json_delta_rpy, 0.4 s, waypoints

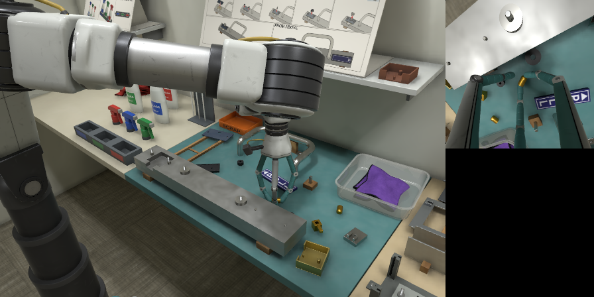R 488 -337 29, -12 -7 -99, 85 50 -14, 24, tips 0 -19 199, 16 8 200, -15 10 201. Base. Camera -146 -763 672, 61 59 -52, 66 -75 -8

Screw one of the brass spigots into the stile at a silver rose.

{"arm": {"position": {"x": 6.6, "y": -2.7, "z": 14.6}, "rotation": {"roll": 0.1, "pitch": -0.1, "yaw": -23.5}, "grip": 0.05, "thumb": {"thumb_x": 0.0, "thumb_y": 0.1, "thumb_z": 0.0}, "index": {"index_x": -10.3, "index_y": -1.4, "index_z": -2.7}, "middle": {"middle_x": 10.7, "middle_y": -1.1, "middle_z": -2.9}}}
